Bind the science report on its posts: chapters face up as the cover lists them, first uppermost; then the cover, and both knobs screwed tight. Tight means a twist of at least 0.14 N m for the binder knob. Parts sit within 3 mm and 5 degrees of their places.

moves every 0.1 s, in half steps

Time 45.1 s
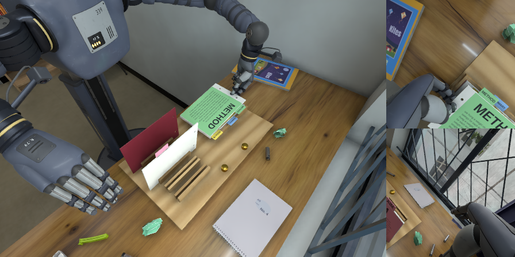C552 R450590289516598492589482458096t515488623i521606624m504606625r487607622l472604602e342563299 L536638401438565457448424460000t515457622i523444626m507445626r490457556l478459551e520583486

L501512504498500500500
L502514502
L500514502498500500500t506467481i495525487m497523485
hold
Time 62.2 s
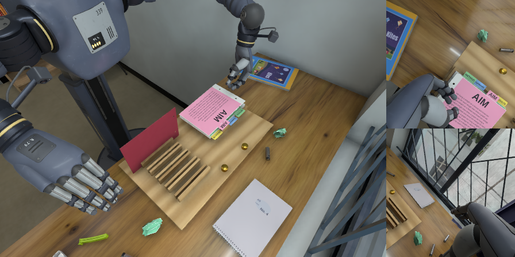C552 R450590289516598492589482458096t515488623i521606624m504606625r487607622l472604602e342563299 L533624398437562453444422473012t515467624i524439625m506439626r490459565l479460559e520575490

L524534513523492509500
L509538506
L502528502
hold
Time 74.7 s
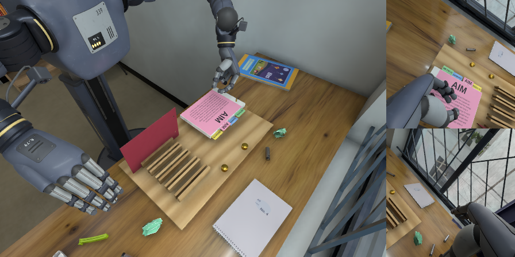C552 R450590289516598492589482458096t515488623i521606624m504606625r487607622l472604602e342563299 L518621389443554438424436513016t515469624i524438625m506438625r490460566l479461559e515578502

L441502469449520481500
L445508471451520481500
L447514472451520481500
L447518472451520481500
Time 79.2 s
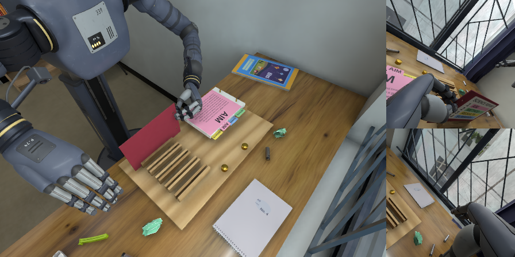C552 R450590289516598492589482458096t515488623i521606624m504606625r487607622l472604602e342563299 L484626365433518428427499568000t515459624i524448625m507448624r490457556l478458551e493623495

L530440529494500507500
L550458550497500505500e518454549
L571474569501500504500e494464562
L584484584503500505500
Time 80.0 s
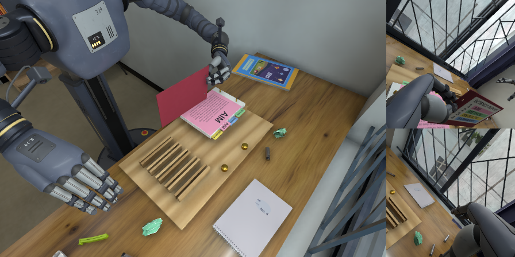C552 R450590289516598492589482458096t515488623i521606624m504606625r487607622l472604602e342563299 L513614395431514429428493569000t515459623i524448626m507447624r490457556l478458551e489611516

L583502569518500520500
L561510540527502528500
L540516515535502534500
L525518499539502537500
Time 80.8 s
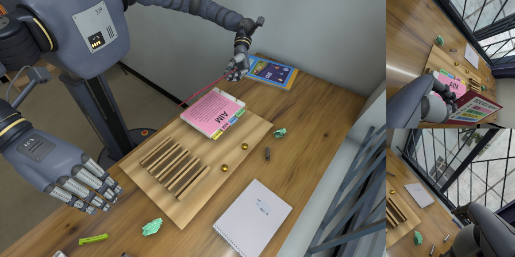C552 R450590289516598492589482458096t515488623i521606624m504606625r487607622l472604602e342563299 L530620405424510436448433552000t515459623i524448626m507447624r490457556l478458551e502600511

L516520491537500537500
L516520491539502535500
L516520491539502535500
L516520491537502537500
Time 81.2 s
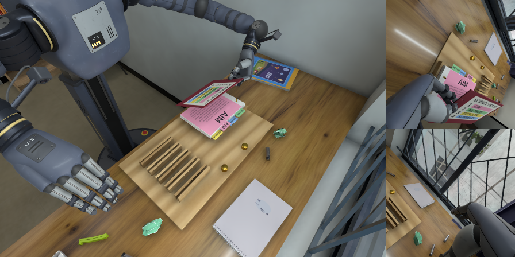C552 R450590289516598492589482458096t515488623i521606624m504606625r487607622l472604602e342563299 L533624403421505439470409530000t515459624i524448626m507447624r490457556l478458551e509599501

L516520491537502537500e530490437
L516520491537502537500t504462477e529486435
L514522493534502532500e522488437
L509532496524502522500e513498450
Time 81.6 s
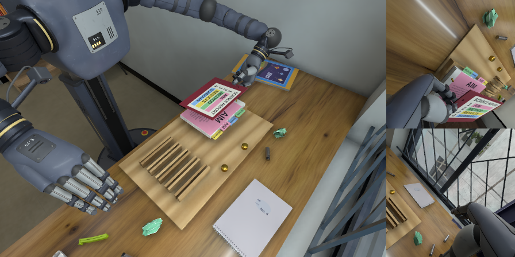C552 R450590289516598492589482458096t515488623i521606624m504606625r487607622l472604602e342563299 L537628402420499440497400505000t515459623i524448625m507447624r490457556l478458551e515597487

L504534499512502511500e505504468
L500520500505500505500
hold
hold
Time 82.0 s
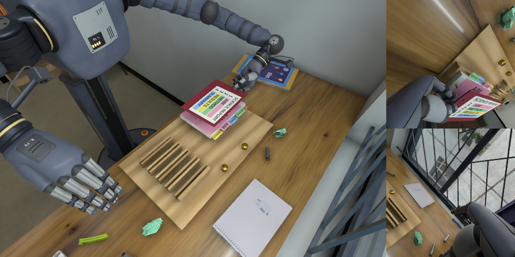C552 R450590289516598492589482458096t515488623i521606624m504606625r487607622l472604602e342563299 L537633402420498440503400499000t515459624i524448625m507447624r490457556l478458551e516597483

hold
hold
hold
L502498500
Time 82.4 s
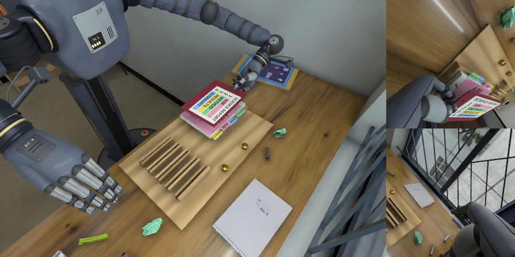C552 R450590289516598492589482458096t515488623i521606624m504606625r487607622l472604602e342563299 L537633402420498440503400499000t515459624i524448625m507447624r490457556l478458551e516597483

hold
hold
hold
L498508502506504491500
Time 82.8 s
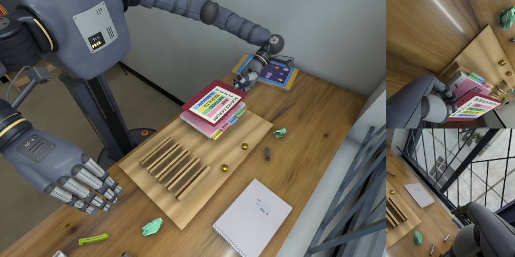C552 R450590289516598492589482458096t515488623i521606624m504606625r487607622l472604602e342563299 L537633402420499441502400499000t515459624i524448625m507447624r490457556l478458551e516597483

L497516503513508480500
L495512503519508469500
L496504499525504460500
L497498497528502455500
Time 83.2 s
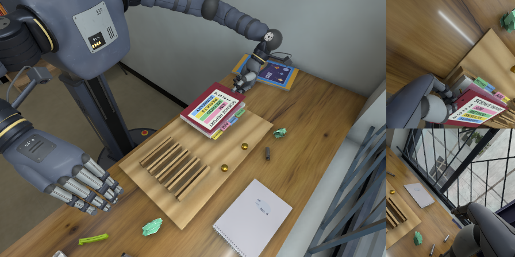C552 R450590289516598492589482458096t515488623i521606624m504606625r487607622l472604602e342563299 L537636402420528447478404483000t515459623i524448625m507447625r490457556l478458551e517593485

L495498497528500455500
L495498497528500455500m498518488
L493500494526502457500
L495500495523502462500
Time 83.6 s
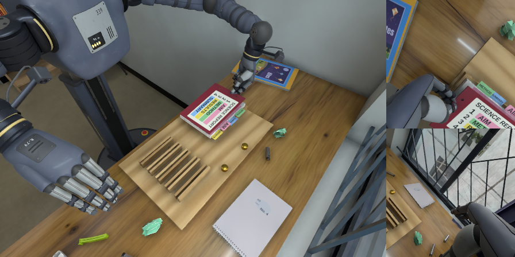C552 R450590289516598492589482458096t515488623i521606624m504606625r487607622l472604602e342563299 L536637401434561456450421464000t515457623i524446626m506446625r490457556l478458551e519587486

L497502497519500471500t505464479i493524488m498520487
L498500500510500484500
Lt504466480i493526487m498521486
hold
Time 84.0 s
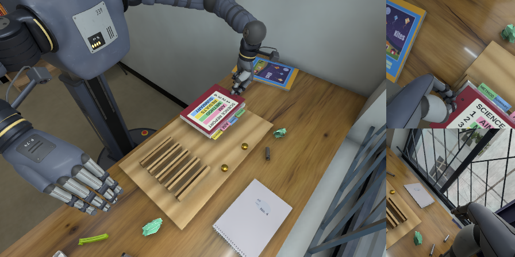C552 R450590289516598492589482458096t515488623i521606624m504606625r487607622l472604602e342563299 L536637401440570461443428459000t515457623i525445627m507445626r490457556l478458551e519586485

hold
Li493527485m498522485
hold
L500504498502500500500
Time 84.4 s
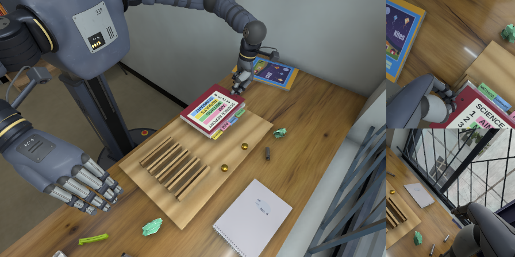C552 R450590289516598492589482458096t515488623i521606624m504606625r487607622l472604602e342563299 L536638401440570461443428460000t515457623i524445626m506445626r490457556l478458551e519586485

L501508496503500503500
L501510496501500504500
hold
hold
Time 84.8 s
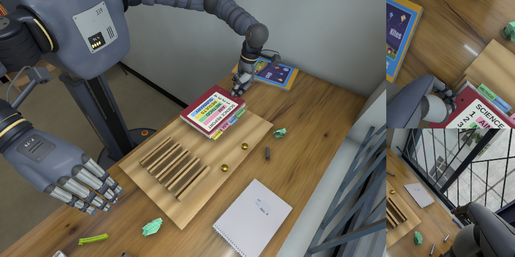C552 R450590289516598492589482458096t515488623i521606624m504606625r487607622l472604602e342563299 L536639401438568461446426459000t515456622i524445626m506445626r490457556l478458551e520587484

Lt505467481i493527486
hold
Lt502482492i497514494m500512493
Lt499500500i499500500m500501500
Lt500501500i499499500m499499500
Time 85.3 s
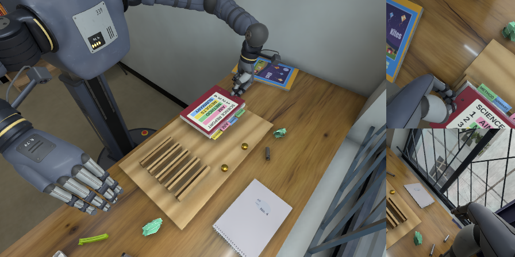C552 R450590289516598492589482458096t515488623i521606624m504606625r487607622l472604602e342563299 L536639401438568461446427459000t515458623i525445626m507444626r490457556l478458551e520586484

L500500500t500502500i499497500m499498500
Lt500503499i500496499m499497499
Lt500506500i500493499m500495499r500501502l500501501
Lt500508501m500495499r500504504l501503503
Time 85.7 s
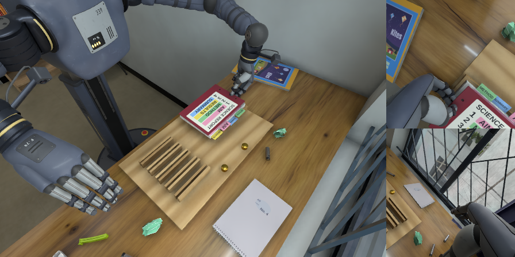C552 R450590289516598492589482458096t515488623i521606624m504606625r487607622l472604602e342563299 L536639401438568461445427459004t515462622i523442625m505442625r490457556l478459551e520586484

Lm501495500r500501505l501502505
Lt500503502m501496501r500501503
L498500500t500500501i501495501r500499504l500500502
L500500500m501497501l500500502
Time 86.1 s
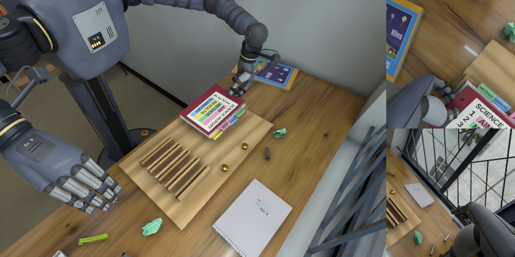C552 R450590289516598492589482458096t515488623i521606624m504606625r487607622l472604602e342563299 L536638401438568461445427459013t514468625i523440624m506439625r490459561l479461556e520586484

L503500503r500499503
L507502508r500500502l500500502
L508502510i501496502m500499501
L510502510m499502500r500501501l501500502
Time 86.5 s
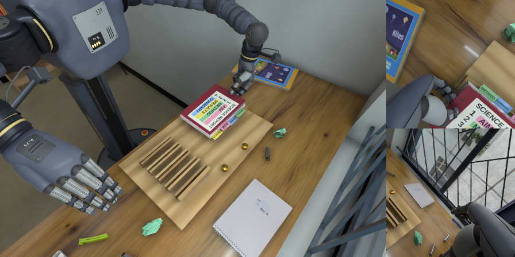C552 R450590289516598492589482458096t515488623i521606624m504606625r487607622l472604602e342563299 L537638402438568461445427459014t515467624i524439625m507436625r490459564l478461558e520586485

L510500510r500501501
Li500499501
Li500503499m500501500r500501501
L500500500i499503499
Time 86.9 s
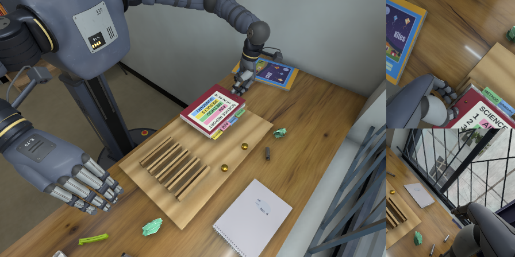C552 R450590289516598492589482458096t515488623i521606624m504606625r487607622l472604602e342563299 L538638403438568461445427459014t515467624i524437626m506439625r490460566l479461559e519586485

hold
Li500501500
L497496503
L492488510
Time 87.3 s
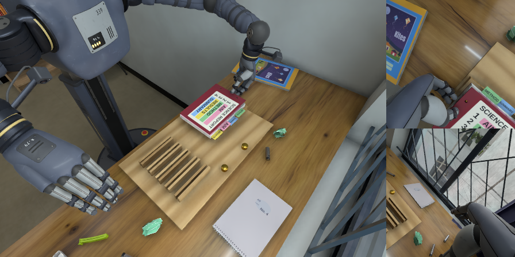C552 R450590289516598492589482458096t515488623i521606624m504606625r487607622l472604602e342563299 L538638404438568461445427459013t515467624i524439626m506439625r490460566l479461559e519586486

L483484521
L475490529e494488536
L471498530
L472500527
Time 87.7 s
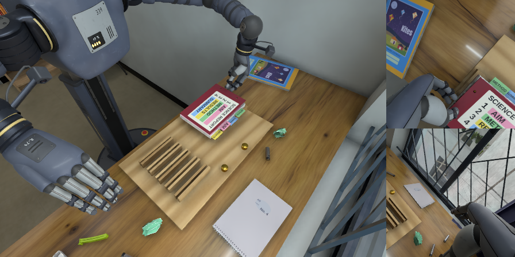C552 R450590289516598492589482458096t515488623i521606624m504606625r487607622l472604602e342563299 L532636409439569461445427459013t515467624i524439626m506439625r490460566l479461559e518584492

L478500516
L489500504
L497500497
L497500497
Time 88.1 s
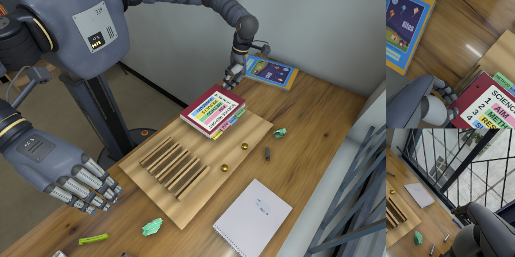C552 R450590289516598492589482458096t515488623i521606624m504606625r487607622l472604602e342563299 L530636410438568461445427459013t515467624i524439626m506439625r490460566l479461559e517584495

L497500497
hold
L498498498
hold
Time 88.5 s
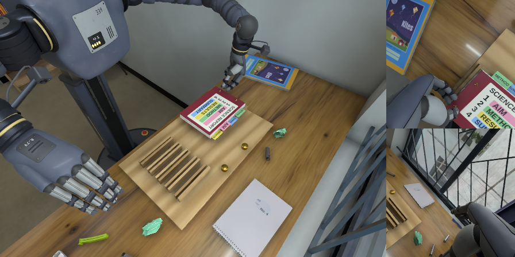C552 R450590289516598492589482458096t515488623i521606624m504606625r487607622l472604602e342563299 L529636410438568461445427459013t515467624i524439626m506439625r490460566l479461559e517584495

hold
hold
L500474498t500508500i500492500m500492500
L501450486502500498500t500509500
L507456440506500489500i500493500
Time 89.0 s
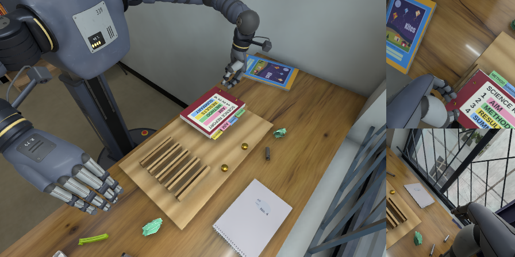C552 R450590289516598492589482458096t515488623i521606624m504606625r487607622l472604602e342563299 L530631409439569461445428459024t514473625i524433626m506433625r490460566l479461559e518583493

L513480394513500480500
L516494364521502468500
L515498356526504459500e506472325
L511500355527504453500e486462323
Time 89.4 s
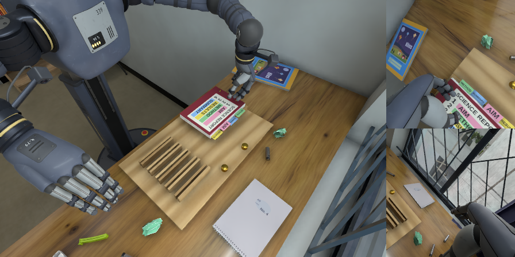C552 R450590289516598492589482458096t515488623i521606624m504606625r487607622l472604602e342563299 L535629383454585473431447451030t514476624i524431626m506431625r490460566l479461559e523579463

L511500359525504450500
L511502365525504450500
L511508374523504452500
L507528403517504459500
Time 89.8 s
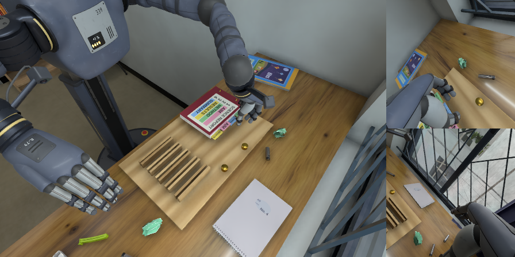C552 R450590289516598492589482458096t515488623i521606624m504606625r487607622l472604602e342563299 L539630356485599493417483446030t514476624i524431626m506431625r490460566l479461559e512573425

L503548439513504468500
L503562476508502481500
L503562497502502492500
L503542503
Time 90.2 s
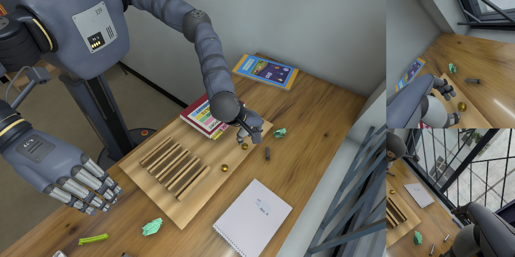C552 R450590289516598492589482458096t515488623i521606624m504606625r487607622l472604602e342563299 L540641348499600501415500447030t514476624i524431626m506431625r490460566l479461559e502579412

hold
hold
L498500500
L500502500
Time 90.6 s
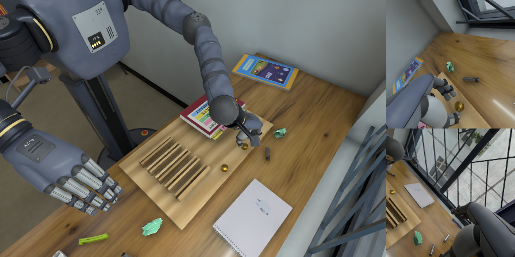C552 R450590289516598492589482458096t515488623i521606624m504606625r487607622l472604602e342563299 L541643348500600500415500447030t514476624i524431626m506431625r490460566l479461559e501580412

L500514502
L500526502
L500532502
L502530502t501495500i500505500m500504500
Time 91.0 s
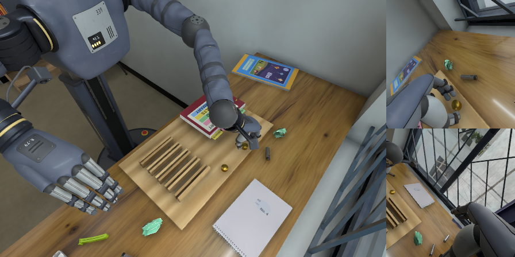C552 R450590289516598492589482458096t515488623i521606624m504606625r487607622l472604602e342563299 L541648348500600500415500447030t514476624i524431626m506431625r490460566l479461559e500583412

L502522502t501494500i500506500m500505500
Lt500494500i500506500m500505500
Lt500495500i500507500m500505500
Lt500496500i500507500m500505500
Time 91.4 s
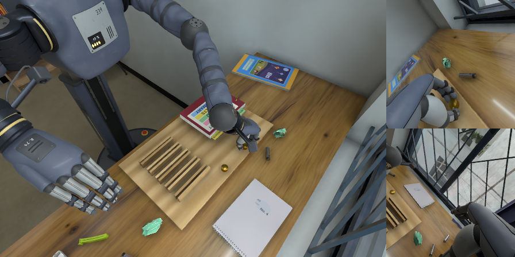C552 R450590289516598492589482458096t515488623i521606624m504606625r487607622l472604602e342563299 L541650348500600500415500447018t515470625i524436626m506437626r490460566l479461559e500584411

Lt500500499i499508499m500506500
Li499508499m500500499
Lt501491498i499506498m500503498r500500499
Lt502483496i499507497m500505497r500500497l500500498
